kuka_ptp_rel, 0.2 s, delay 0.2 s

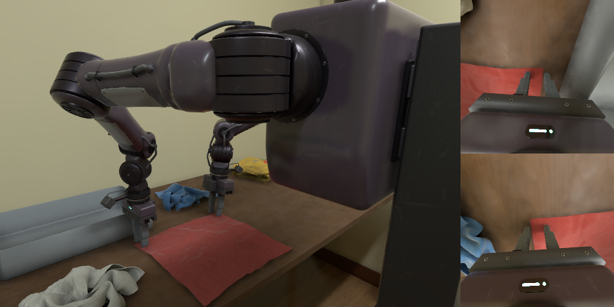R joints 82 25 -112 71 -58 6 46, 547 -129 818, -1 14 -99, -100 -2 0, 28. L joints 88 22 -123 73 -56 8 55, 543 152 816, 0 -2 -100, 100 2 0, 28. Torso joints 772. Base. Camera -186 503 1271, 70 -67 -25, -69 -73 2

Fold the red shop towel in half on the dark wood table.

R: PTP_REL {A1 -0.11, A2 -0.01, A3 -0.04, A4 -0.13, A5 0.10, A6 0.00, A7 -0.10}
L: PTP_REL {A1 -0.19, A2 -0.29, A3 0.00, A4 -0.40, A5 0.05, A6 0.06, A7 -0.03}
